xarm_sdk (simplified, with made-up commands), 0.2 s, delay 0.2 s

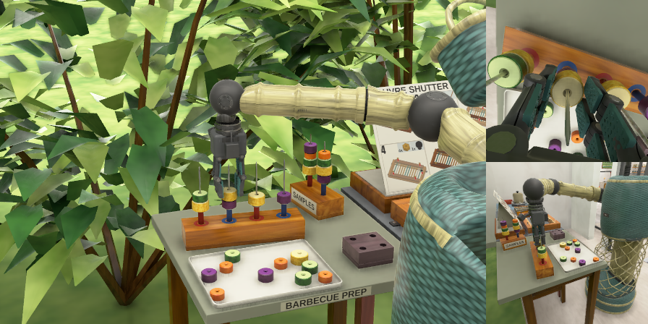R 816 220 145, 0 0 -100, -10 -100 0, 37. Camera -918 760 891, 89 -30 -35, -32 -95 -1
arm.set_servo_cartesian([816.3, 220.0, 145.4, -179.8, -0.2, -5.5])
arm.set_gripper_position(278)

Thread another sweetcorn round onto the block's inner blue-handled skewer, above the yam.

arm.set_servo_cartesian([816.5, 219.9, 144.1, -179.8, -0.2, -5.5])
arm.set_gripper_position(394)
